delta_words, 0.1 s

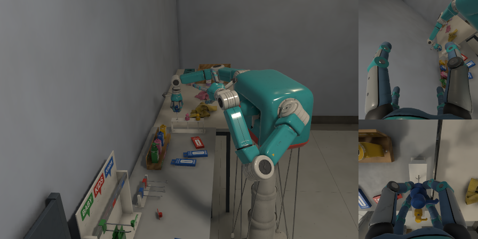R -66 966 2193, -2 100 0, 79 2 61, 27, tips 0 -20 123, 21 0 123, 0 20 122, -19 0 123. L 111 537 1459, -27 7 96, 94 22 25, 126, tips 0 73 123, 73 0 123, 0 -73 123, -73 0 123. Base. Camera 1956, -2 43 90, 100 5 0

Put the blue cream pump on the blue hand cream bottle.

R left 2 up 39 near 3 tipaway 1 ccw 5 close 15t500506497i491500496m500492497r508500497 L left 1 B500500500
